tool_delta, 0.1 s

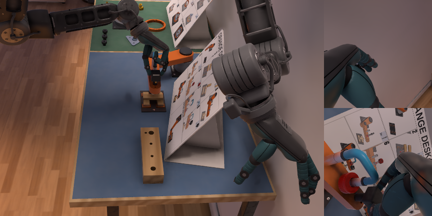R 28 703 1003, 2 86 -51, 100 3 8, 16, tips 15 25 124, 15 66 125, 7 45 63, -11 43 55. L 234 513 394, -7 96 -27, -96 1 29, 96, tips 15 12 123, 21 -106 124, 4 -106 125, -13 -107 122. Camera 1628, 4 65 76, 100 -7 0

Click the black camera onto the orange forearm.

R502500503500500500485t502521494i503480493m500500500r500500500 L500500500
